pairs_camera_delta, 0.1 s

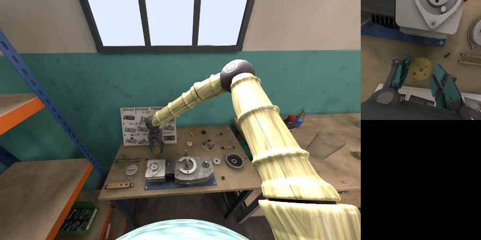R -162 200 843, -1 79 61, -100 -6 6, 55. Camera 1575, 0 -79 -61

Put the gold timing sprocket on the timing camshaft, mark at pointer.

position x=+0 y=-10 z=-23 rotation rx=-0.1 ry=-16.9 rz=-13.0 grip=-10
